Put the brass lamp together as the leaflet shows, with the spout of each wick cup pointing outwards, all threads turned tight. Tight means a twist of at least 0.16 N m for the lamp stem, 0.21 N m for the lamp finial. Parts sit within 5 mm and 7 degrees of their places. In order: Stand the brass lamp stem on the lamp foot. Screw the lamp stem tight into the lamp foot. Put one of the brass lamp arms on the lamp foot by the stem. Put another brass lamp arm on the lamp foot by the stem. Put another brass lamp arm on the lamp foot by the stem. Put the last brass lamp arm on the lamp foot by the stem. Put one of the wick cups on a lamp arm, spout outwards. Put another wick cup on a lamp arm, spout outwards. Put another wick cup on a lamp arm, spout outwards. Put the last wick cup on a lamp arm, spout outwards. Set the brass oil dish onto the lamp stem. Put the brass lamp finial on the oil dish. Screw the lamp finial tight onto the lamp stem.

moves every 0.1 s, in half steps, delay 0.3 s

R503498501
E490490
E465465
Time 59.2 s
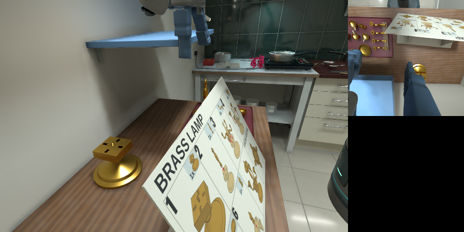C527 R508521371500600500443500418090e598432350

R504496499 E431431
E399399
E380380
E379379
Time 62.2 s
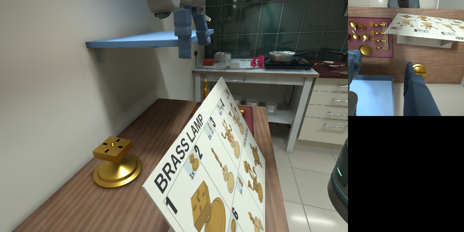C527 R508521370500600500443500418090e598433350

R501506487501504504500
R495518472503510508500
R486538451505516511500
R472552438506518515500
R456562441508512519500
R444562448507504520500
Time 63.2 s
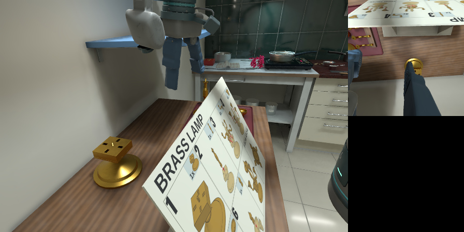C527 R495538354484598508435495424090e592435343

R409550499513478517500
R408550498513478518500
R408548497512480519500
R409548500512482516500
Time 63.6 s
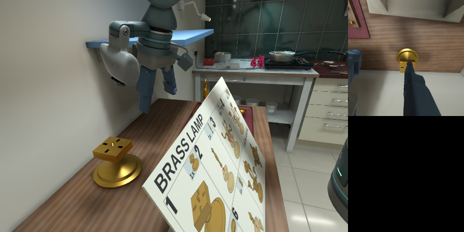C527 R476550352471595513447495415090e580445341

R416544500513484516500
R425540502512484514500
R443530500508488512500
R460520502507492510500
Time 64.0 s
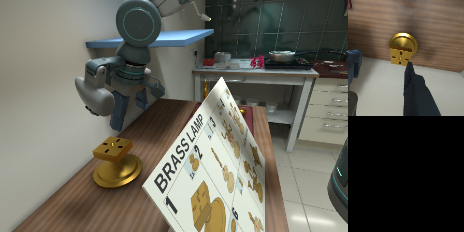C527 R458560352460590516459498409090e568458340

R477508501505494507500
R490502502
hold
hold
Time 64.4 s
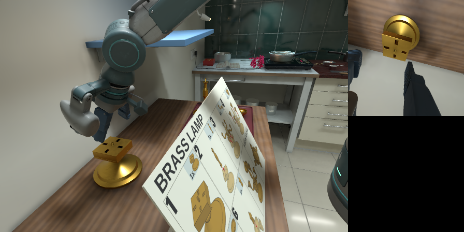C527 R448566351454587517465500406090e563465340

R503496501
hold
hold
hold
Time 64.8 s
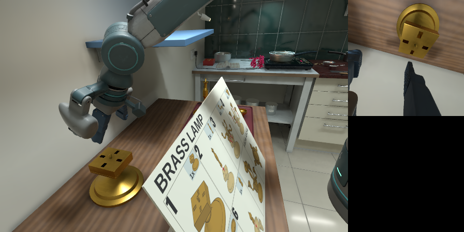C527 R447566351453587517466500406090e562466340

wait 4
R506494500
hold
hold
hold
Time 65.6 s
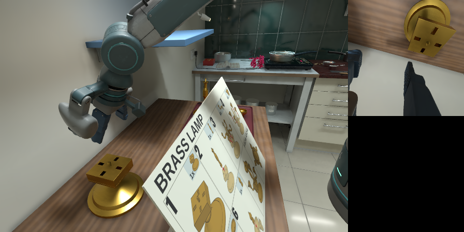C527 R447566352454587517466500406090e562466340

R505496492
R508494480
R512492462498498501500
R516492450
R518492445
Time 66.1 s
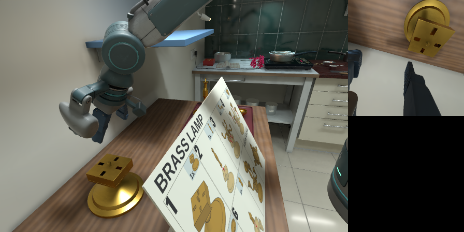C527 R448566350454587517466500406090e563465339

R518492443498500501500
R515492448
R515492452498498501500
R512494464
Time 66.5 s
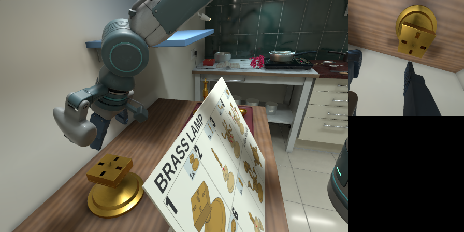C527 R450565340453587516466499406090e565462334

R509494473497498499500
R507496485
hold
hold
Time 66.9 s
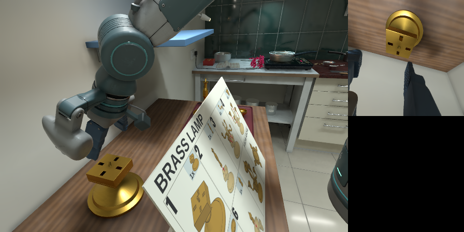C527 R453564331453587515467498406090e566461330

hold
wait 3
R502504499501500502500
R497514499
R494528500
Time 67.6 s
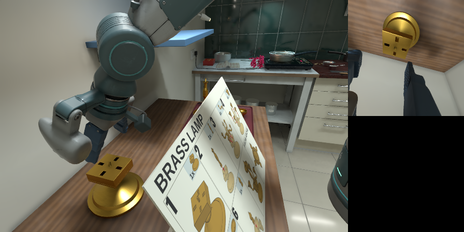C527 R453564330453587514468498405090e566461330

R488536502501500502500
R487540505
R487538505
R489536504501498502500
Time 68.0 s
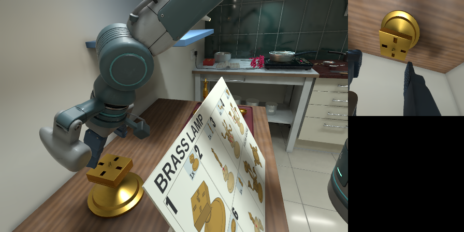C527 R451570330452587514468498405090e564465330

R491532503
R493524505
R496518506
R498512505
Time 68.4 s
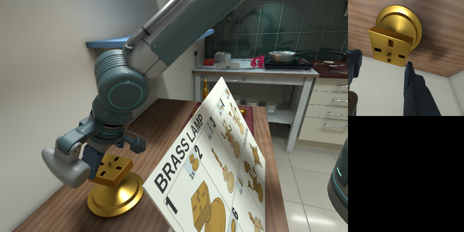C527 R448578330452587514468498405090e560471330

R499508504
R501504502
R501502502
R503500501
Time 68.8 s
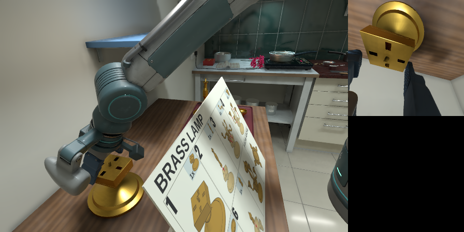C527 R447581331452586514468498405090e558474330

hold
hold
R504496501500500500460
R504496501500500500460
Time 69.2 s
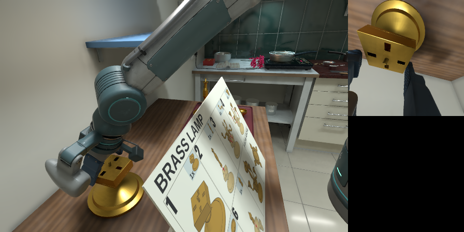C527 R446582332452586514468498405090e558474330

R503496501500500500460
R502496499500500500460
R501496497500500500490
R501496497498500501490
R501496497498500501490
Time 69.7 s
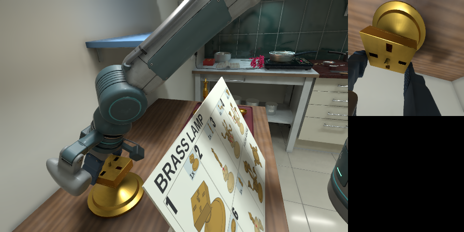C527 R447582332452587515468499405081e558475330

hold
hold
hold
hold
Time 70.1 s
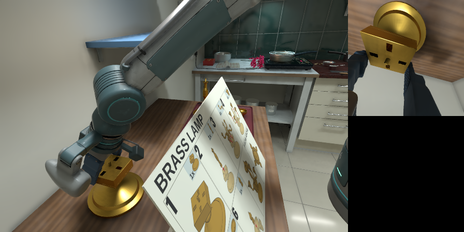C527 R447582332453587516468500405081e558475330

R503496489
R506496481
R509496472
R512498467
R510500472
R507500483
R505500490
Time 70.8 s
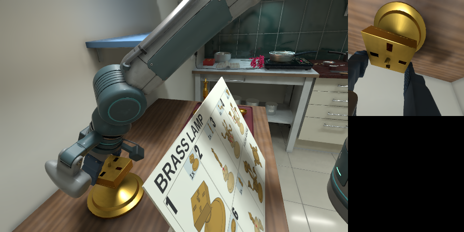C527 R447581330452587516469500405080e558474328

R505500490
hold
hold
R505500490496504501510
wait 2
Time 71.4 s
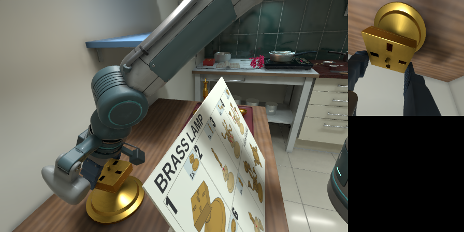C527 R448581328452587515469500405080e559474328

hold
R503496503
hold
hold
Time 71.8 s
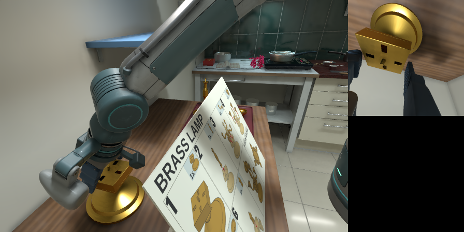C527 R448582326452587515468499405090e559474327

hold
R504496499
R503492497
R507480495
R513466494
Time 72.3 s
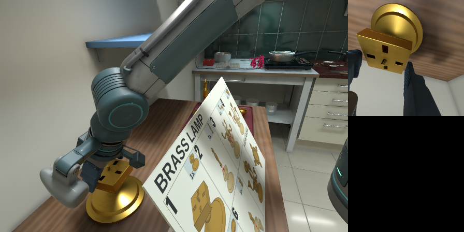C527 R448582326452587515468498405090e559474327

R519452493
R523444494
R523442498
R520448502
